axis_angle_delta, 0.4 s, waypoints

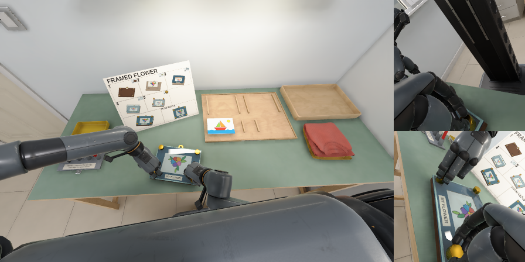R 298 -24 803, 0 0 -100, 81 59 0, 16, tips 17 31 123, 25 64 124, 6 62 124, -14 43 56. L 355 152 809, 0 1 -100, 70 72 0, 3, tips 20 -40 121, 25 -59 123, 6 -59 123, -14 -42 56. Base. Head -9 57. Camera 119 -12 1470, 54 -8 -84, -16 -99 0

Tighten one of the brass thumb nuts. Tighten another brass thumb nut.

right position: 0.1 0.1 0.0; gripper: 0.1; thumb: 0.3 2.0 -0.7; index: -0.1 -1.2 -0.4; middle: 0.0 -0.7 -0.3; ring: 0.0 0.0 0.0
left position: -0.4 0.2 -0.5; rotation: 0.05 0.11 -0.99 3.8; gripper: 0.0; thumb: 0.1 -2.3 -1.1; index: -0.1 1.0 -0.4; middle: 0.0 1.0 -0.6; ring: 0.0 0.0 0.0
base: 0.0 0.0 0.0
